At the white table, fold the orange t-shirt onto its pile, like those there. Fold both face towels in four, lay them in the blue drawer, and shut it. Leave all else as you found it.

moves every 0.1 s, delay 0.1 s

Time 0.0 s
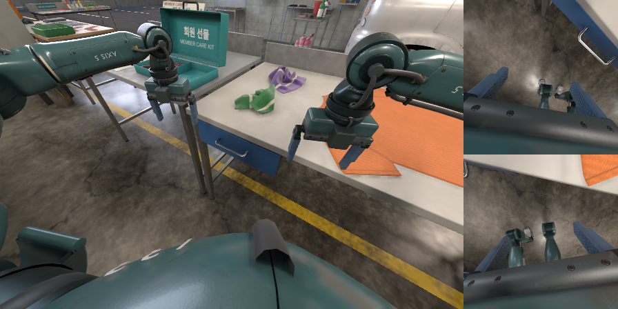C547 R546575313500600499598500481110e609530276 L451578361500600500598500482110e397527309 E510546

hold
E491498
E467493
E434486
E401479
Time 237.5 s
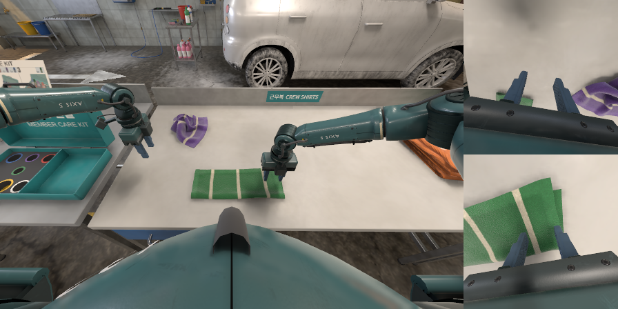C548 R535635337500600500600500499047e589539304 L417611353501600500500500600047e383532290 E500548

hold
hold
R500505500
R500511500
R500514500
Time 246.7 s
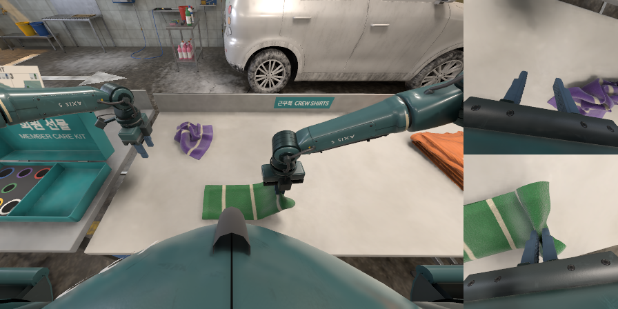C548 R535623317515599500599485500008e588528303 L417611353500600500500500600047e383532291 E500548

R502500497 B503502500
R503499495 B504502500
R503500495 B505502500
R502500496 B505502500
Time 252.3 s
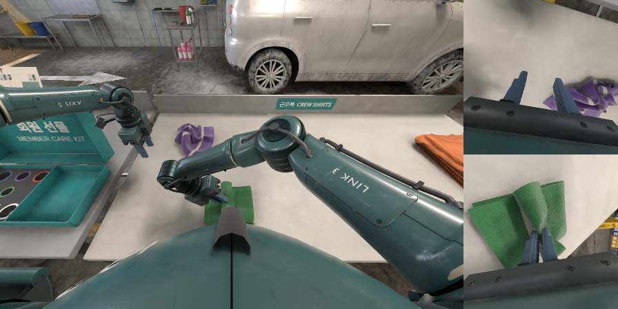C548 R490634313564577500577436500008e519553304 L417611353500600500500500600047e383532290 E500548

hold
hold
R500500500500500500510
R499500500500500501515
R499499500500500502500
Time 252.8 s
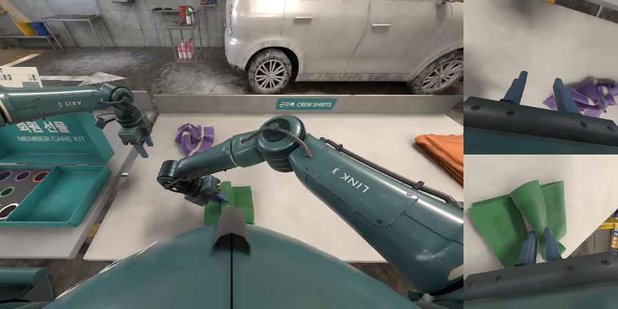C548 R490634313564577500577436500020e519553304 L417611353500600500500500600047e383532290 E500548

R499498500500500502517
R499498500500500502500
R499498500500500503521
R499497500500500506500
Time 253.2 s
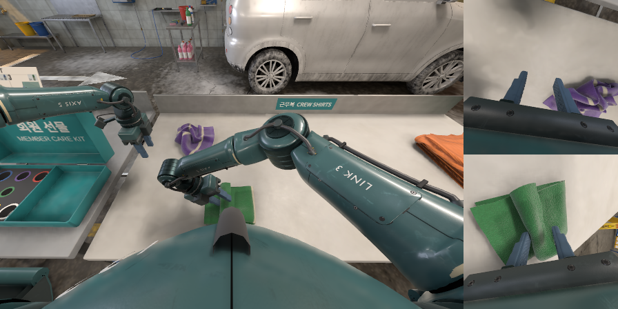C548 R489633313561579500579439500044e520552305 L417611353500600500500500600047e383532290 E500548

R499497500500500510514
R498498500500500512500
R497497500500500514511
R498496500499500514500
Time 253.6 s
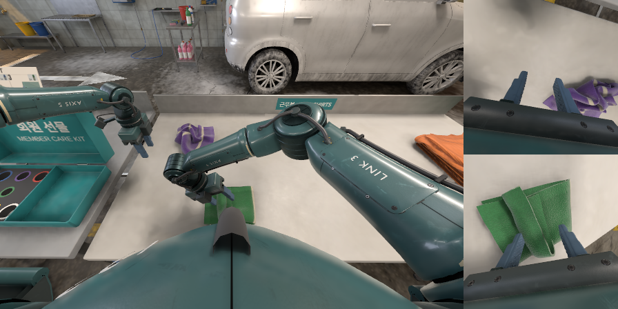C548 R488632313549587500587451500066e527549308 L417611353501600500500500600047e383532290 E500548

R498495500499500514510
R498496499500500514500
R498495500500500514504
R499494500500500514500
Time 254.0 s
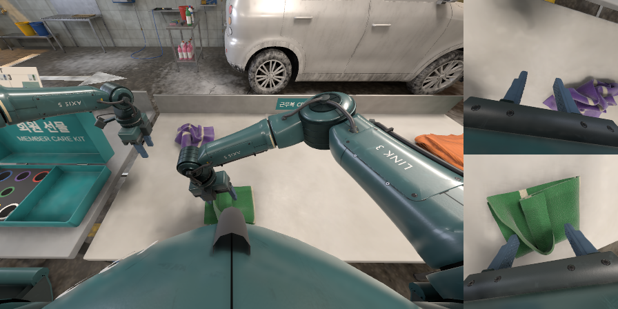C548 R488630313529596500596471500084e538546311 L417611353501600500500500600047e383532290 E500548

R500494500500500514504
R502494499499500513500
R503494500499500512500
R503495500500500510500
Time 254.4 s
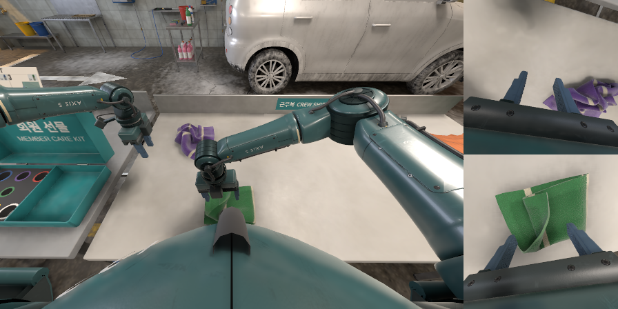C548 R488627313509600500600491500088e551544313 L417611353501600500500500600047e383532290 E500548

R502496500500500507500
hold
hold
R500500500500500500500
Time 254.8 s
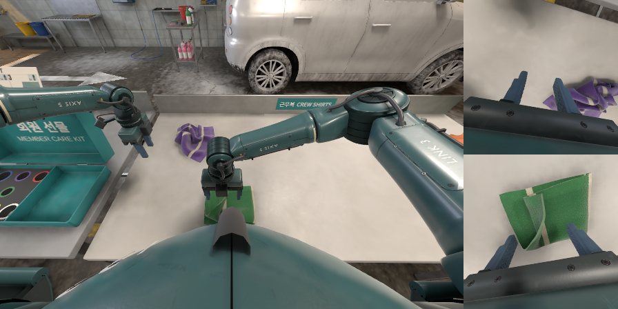C548 R488625314500600500600500500088e558544313 L417611353500600500500500600047e383532290 E500548

hold
hold
hold
hold
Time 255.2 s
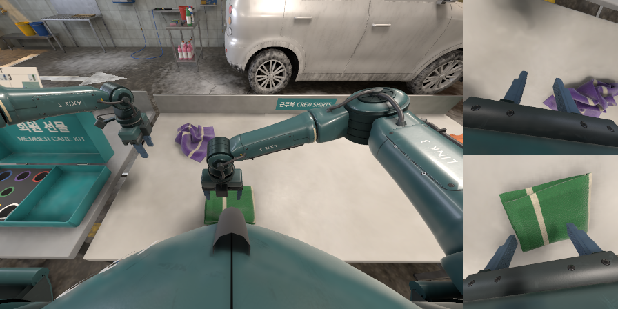C548 R488625314500600500600500500088e559544312 L417611353500600500500500600047e383532290 E500548

hold
R504498500500502500500 L505501502500497500500
R508495500500504500494 L511502504500493500497
R513492500500506500500 L517503506500490500500
R517490501500507500490 L521504508500487500500
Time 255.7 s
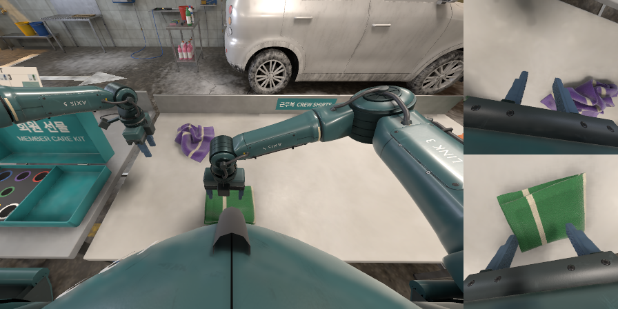C548 R491624313500600500600500496082e560543312 L420612354500600500493500600044e384532292 E500548

R522489501500508500500 L523505509500485500500
R525489502500510500494 L524506509500483500500
R527490502500510500500 L525507509500483500500
R528491502499510500494 L524507510500483500496
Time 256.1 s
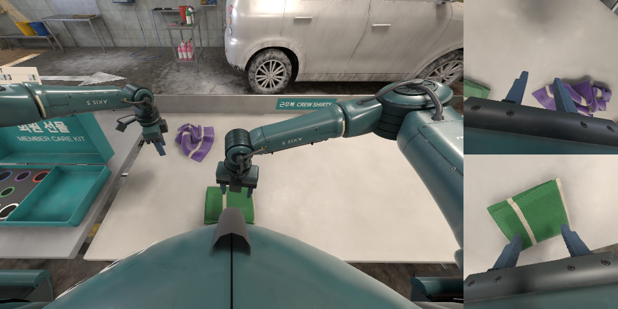C548 R500619314500600500598500483069e570540311 L430614358500600500470501595044e391533297 E500548

R530492503499510500500 L522508510501482500500
R531492504500510500495 L520509509501483500500
R533494503500511500500 L519509509500484500500
R533496503500511500495 L518509509500485500500
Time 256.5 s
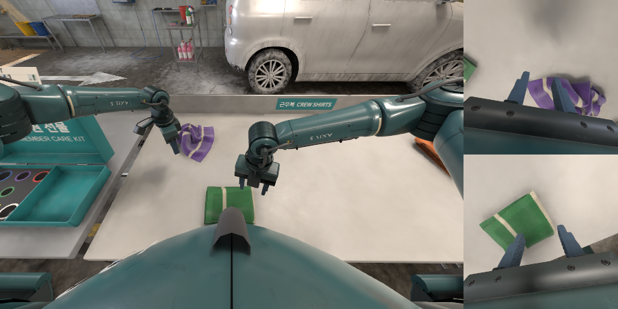C548 R514616315500600500595500468058e583537307 L440618362500600500447500585040e399535303 E500548

R535497505500511500500e530493483 L516510509500486500500
R537497506500511499496 L515511509500487500500e520504510
R540497506500512499500 L515512508500488500500e520505508
R542497507500512500496 L515512508501488500500e519508508
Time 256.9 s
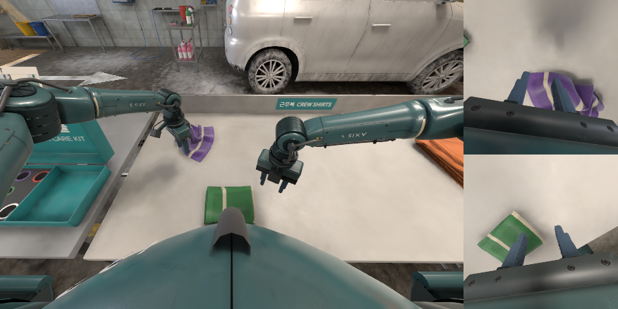C548 R529614317500600500588500452049e596535299 L447622366500600499430501572040e408539307 E500548

R543498508500512500500 L514514508501488501500e518513506
R543498509500512500497 L512514508500488500497e518512505
R542498509500511500500 L511513508500489500497e518511504
R539499508500509500500 L509512507500490500500
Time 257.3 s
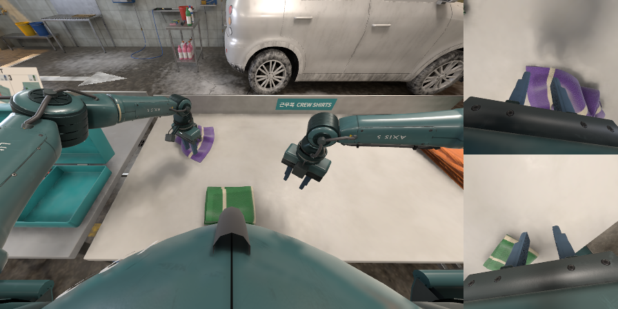C548 R548614321500600500578500437042e609534288 L452628369500600500418500558037e416543310 E500548

R531500506500507500500 L507510505500492500500
R524499505500506499500 L504507503500494500500
R513499503 L502504502501497500500
R504500501500501500497
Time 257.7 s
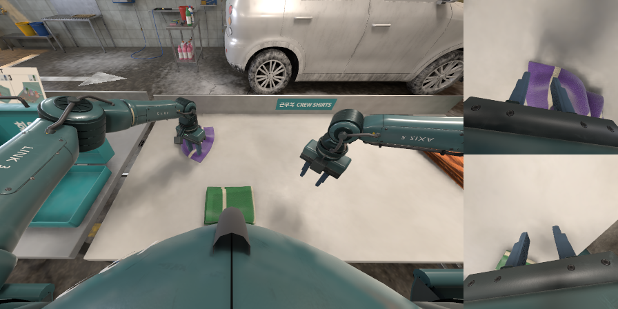C548 R561613323500600500571500430042e616535279 L455632371500600500413500549037e422547311 E500548

R500500500500500500497
hold
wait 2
L500503500500500500503
L500506500
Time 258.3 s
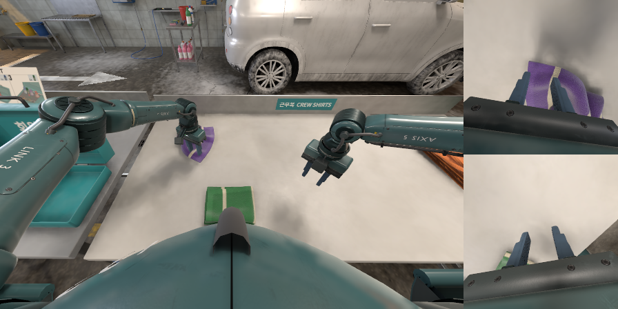C548 R561613323500600500571500430039e616535279 L455632371500600500413500548037e422547311 E500548

L500508500
L500508500
L499508500
L499507499
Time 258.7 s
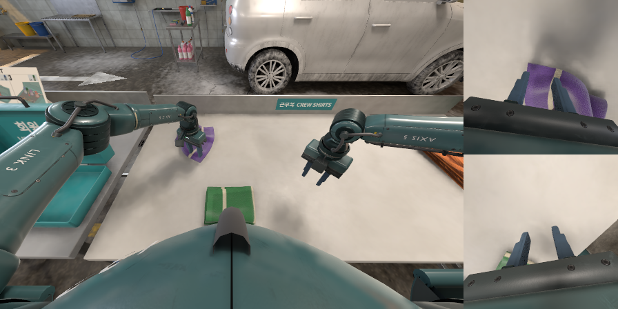C548 R561613323500600500571500430039e616535279 L455636371500600500412500548040e423549311 E500548

L500504500500500500503
L500501500
hold
hold
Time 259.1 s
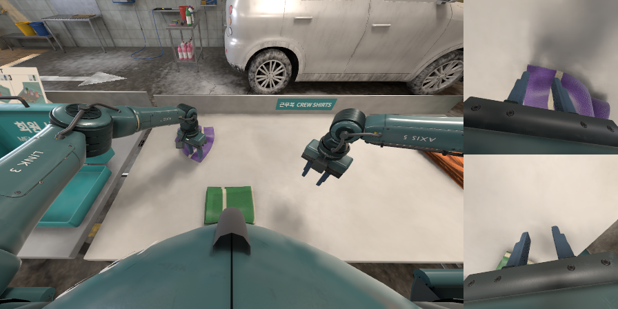C548 R561613323500600500571500430039e616535279 L455637371500600500413500548040e423551311 E500548

hold
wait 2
L500505500
L500509500
L500512500
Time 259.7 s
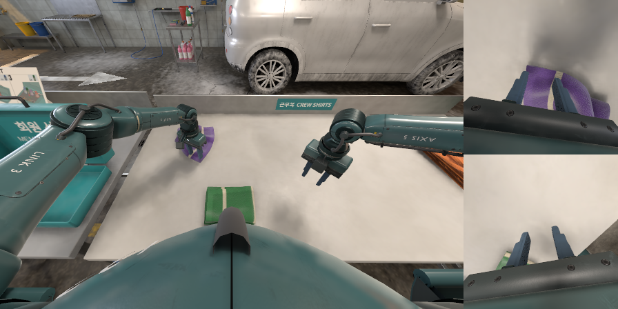C548 R561613323500600500571500430039e616535279 L455639371500600500412500548043e423551311 E500548

L500511500
L500509500
L501506500
L500504500500500500497
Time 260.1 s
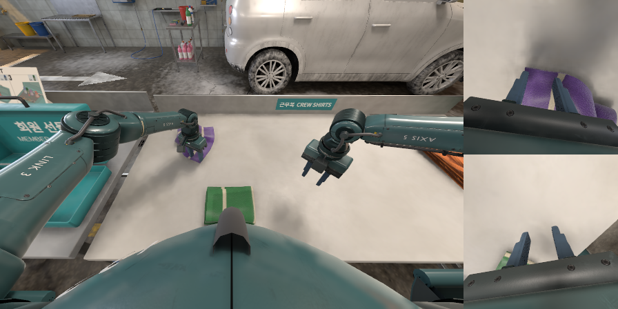C548 R561613323500600500571500430039e616535279 L455643371500600500412500548043e425554310 E500548

L500503500500500500509
hold
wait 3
L500502499499500500490
L500503499499500500490
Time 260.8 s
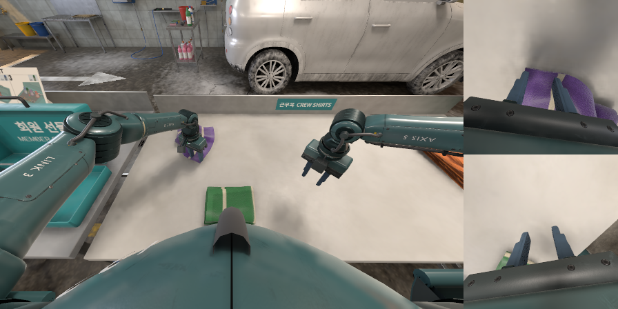C548 R561613323500600500571500430039e616535279 L455643372500600501412500548042e426555310 E500548

L500503499500500500490
L500502499500500500495
hold
hold
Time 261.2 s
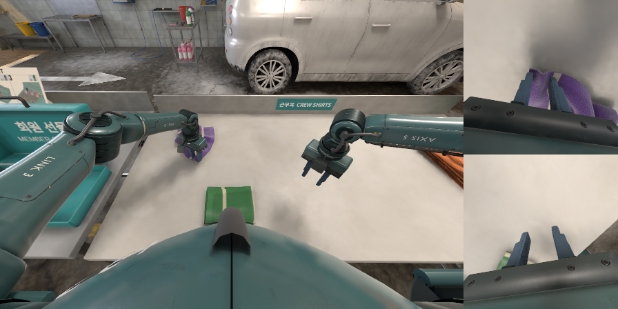C548 R561613323500600500571500430039e616535279 L455643372500600500412500548028e426555310 E500548

L500503500500500500490
L500503500500500500490
L500502499499500500494
hold
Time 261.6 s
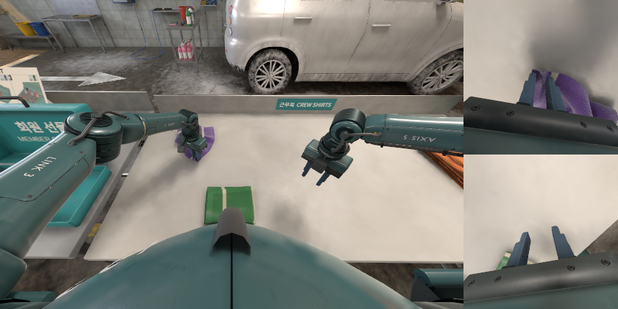C548 R561613323500600500571500430039e616535279 L455643372500600501412499548018e426555310 E500548

hold
hold
L500503499500500500493
L500503499500500500493
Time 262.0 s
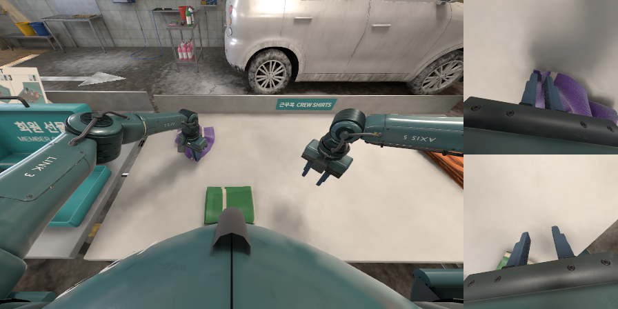C548 R561613323500600500571500430039e616535279 L455643372500600500412500548010e426555310 E500548

hold
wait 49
L502499499
L505495499
L506492500500500500490
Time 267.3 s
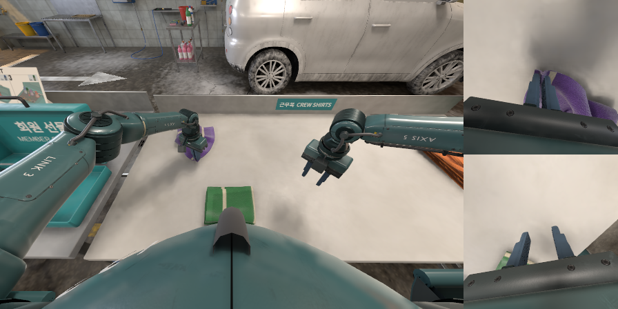C548 R561613323500600500571500430039e616535279 L456642371500600500412500548006e426555310 E500548

L505491500
L503494500
hold
hold
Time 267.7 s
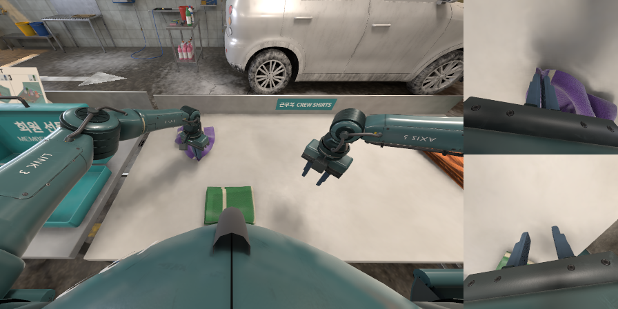C548 R561613323500600500571500430039e616535279 L457640371500600500412500548005e426553311 E500548

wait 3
B500497500
B500494500
B499491500
B499488500
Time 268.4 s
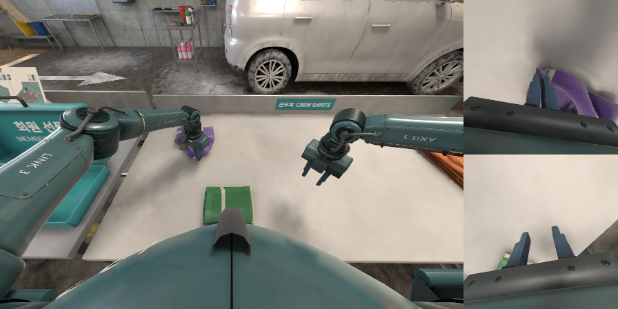C548 R561613323500600500571500430039e617535279 L458640371500600500412500548005e426553311 E500548

B499485500
B499482500
B499479500
B499477500
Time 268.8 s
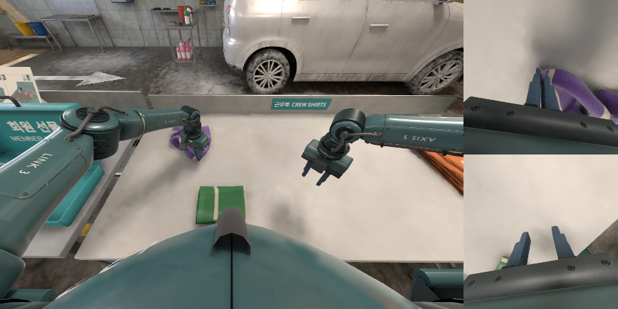C548 R561613323500600500571500430039e615535279 L457640371500600500412500548005e425553311 E500548

B499474500
B498472500
B498470500
B498468500
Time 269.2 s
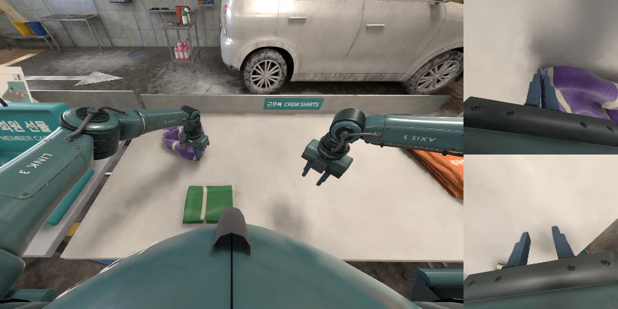C548 R561613323500600500571500430039e615535279 L457640371500600500412500548005e425553311 E500548

B498466500
B498465500
B498464500
B498462500
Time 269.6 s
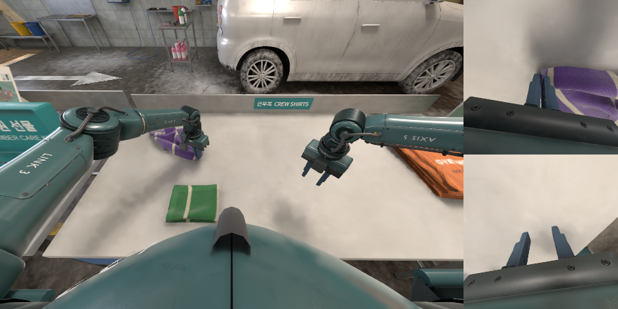C548 R561613323500600500571500430039e614535279 L457640371500600500412500548005e424553311 E500548

B498461500
B498461500
B498461500
B498461500
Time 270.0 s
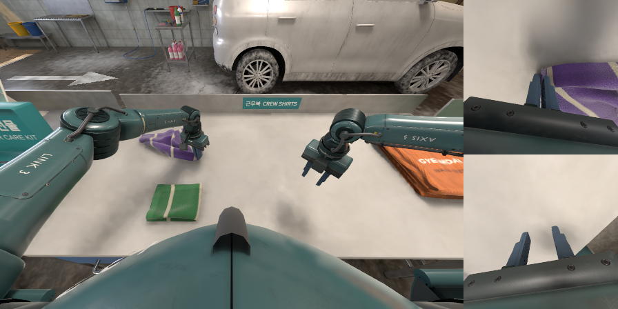C548 R561613323500600500571500430039e614535279 L457640371500600500412500548005e424553311 E500548

B498461500
B498461500
B498461500
B498462500
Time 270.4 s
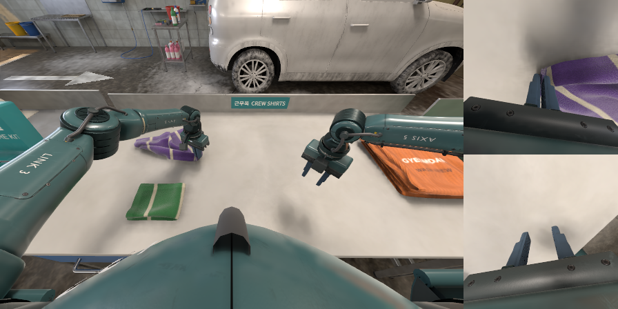C548 R561613323500600500571500430039e614535279 L457640371500600500412500548005e424553311 E500548

B498463500
B498465500
B498467501
B498468501
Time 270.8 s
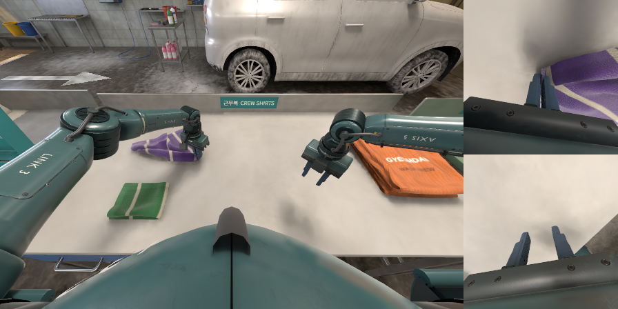C548 R561613323500600500571500430039e614535279 L457640371500600500412500548005e424553311 E500548

B498470500
B498471499
B499474500
B499477500
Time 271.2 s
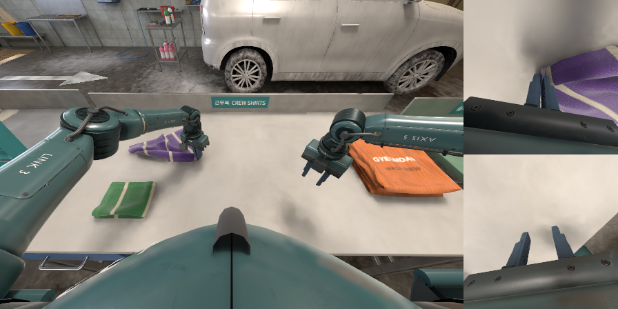C548 R561613323500600500571500430039e615535279 L457640371500600500412500548005e424553311 E500548

B499480500
B499482500
B499484500
B499487500
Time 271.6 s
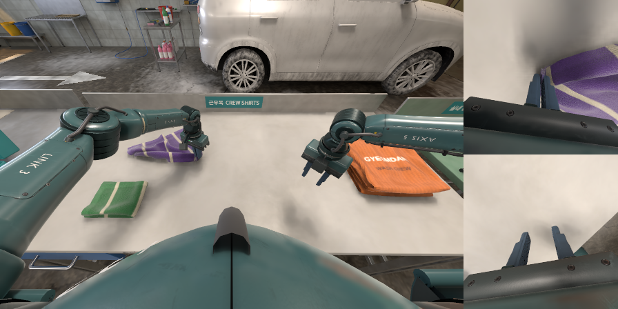C548 R561613323500600500571500430039e615535279 L457640371500600500412500548005e425553311 E500548

B500491500
B500494500
hold
hold
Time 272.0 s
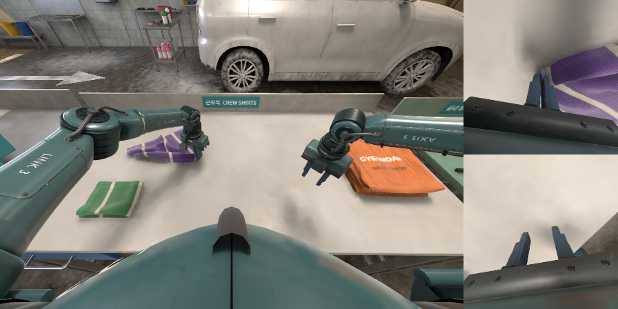C548 R561613323500600500571500430039e616535279 L457640371500600500412500548005e426553311 E500548

hold
hold
hold
L501500499
L503500496
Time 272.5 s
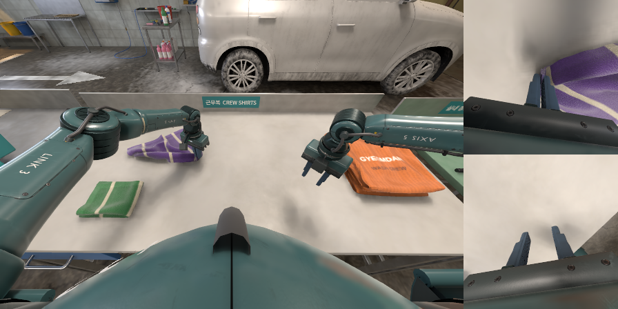C548 R561613323500600500571500430039e616535279 L457640371500600500412500548005e426553311 E500548

L505500491
L508500486
L511501482
L513501479
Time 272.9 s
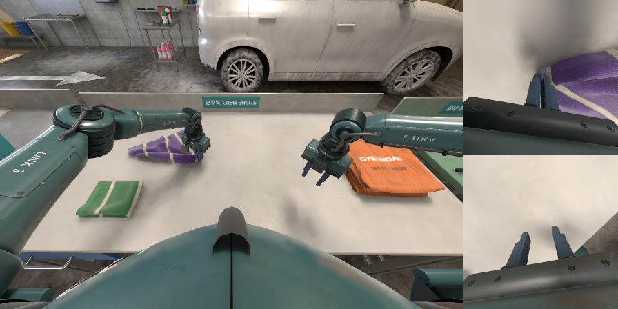C548 R561613323500600500571500430039e616535279 L460640368500600500412500548005e424551311 E500548

L514500477
L515500475
L514500475
L514501475
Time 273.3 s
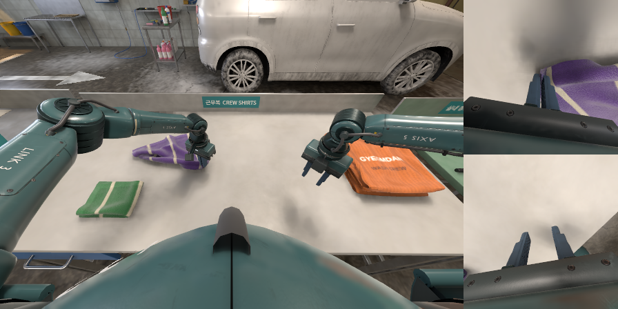C548 R561613323500600500571500430039e616535279 L465640358499600500412499548005e420547310 E500548

L513501476
L513500476
L513500475
L512500475
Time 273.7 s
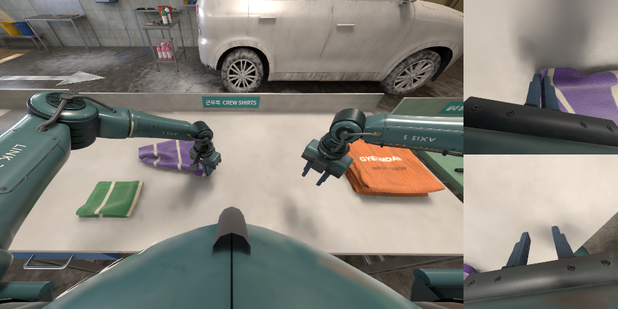C548 R561613323500600500571500430039e616535279 L471640349500600500412499548005e419545310 E500548

L512500475
L512500475
L512501474500501499500e503493501
L512501474
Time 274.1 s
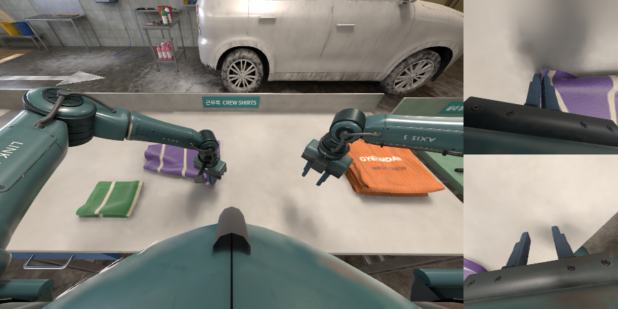C548 R561613323500600500571500430039e616535279 L476640336499600500412499548005e419543311 E500548

L512500475500501500500
L513500475500502500500
L512500474
L511500474
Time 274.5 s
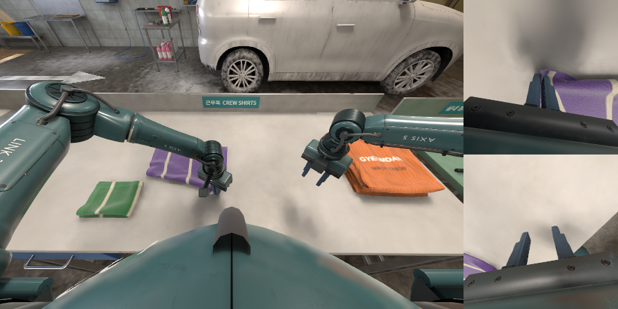C548 R561614323500600500571500430039e616535279 L482640325500600501413500550005e422541311 E500548

L511500473499501500500
L509500473499502500500
L508500474500502500500
L506500474500502500500
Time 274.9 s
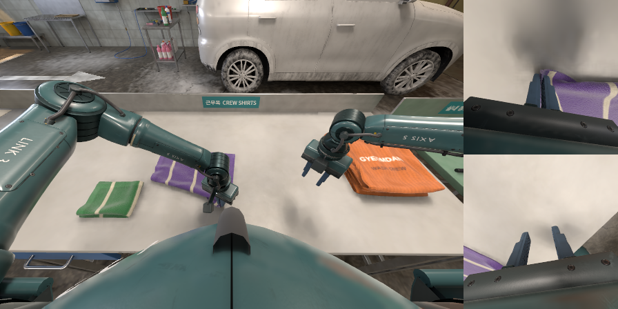C548 R561614323500600500571500430039e616535279 L486640313500600500414500551005e424541312 E500548

L505501473500502500500e507500501
L504501473500502500500e509500501
L503500472500503500500e507501501
L502500474e506501501
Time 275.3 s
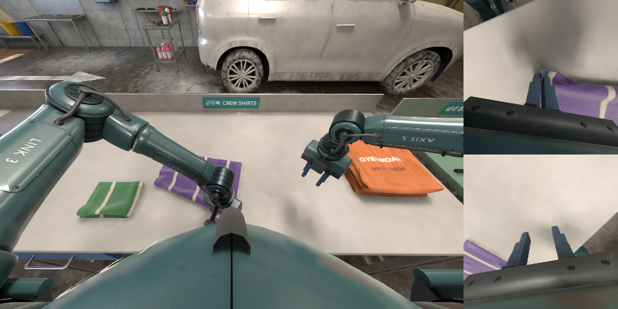C548 R561614323500600500571500430039e616535279 L488641302500600500416500554005e428542312 E500548

L502500477500502500500
L501500482500502500500
L500500486499502500500
L500500492
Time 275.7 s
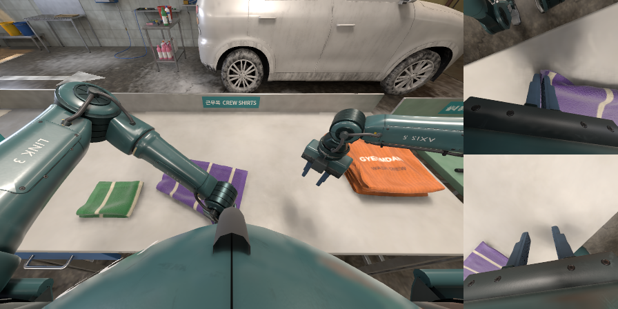C548 R561613323500600500571500430039e616535279 L489640293500600501417500556005e430542312 E500548

hold
hold
hold
R494500505500498500500
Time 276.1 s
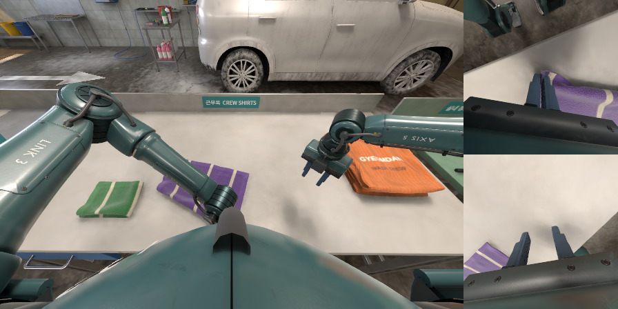C548 R561614323500600500571500430039e616535279 L489640290500600500418500557005e431543312 E500548

R486501511500496500500
R479502517500494500500
R475503520500493500503
R470505522500492500500
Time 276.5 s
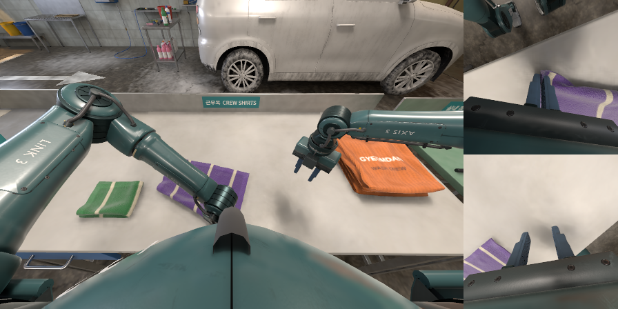C548 R554614329500600500576500435039e612535284 L489640290500600500418500557005e431543312 E500548

R468507523500491500500
R467509522500491500500
R466510520501491500500
R466511517501490500500
